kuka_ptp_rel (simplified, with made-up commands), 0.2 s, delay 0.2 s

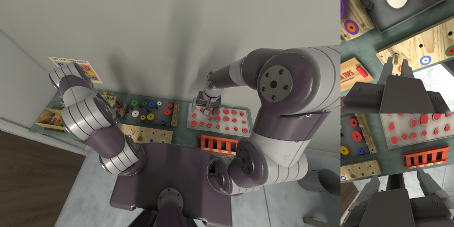R joints -16 8 11 124 0 37 16, 345 -104 319, 0 0 -100, 0 -100 0, 94. L joints 44 32 46 94 0 8 -80, 288 413 88, 0 0 -100, -58 -81 1, 24. Torso joints 837. Base. Camera 6 13 874, 47 7 -88, 16 -99 0

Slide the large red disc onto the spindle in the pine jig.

R: PTP_REL {A1 -0.11, A2 -0.03, A3 0.00, A4 0.03, A5 -0.04, A6 0.00, A7 0.14}
L: PTP_REL {A1 -8.44, A2 -0.58, A3 -0.04, A4 0.81, A5 0.61, A6 -0.24, A7 4.32}
L: GRIP(64.0)
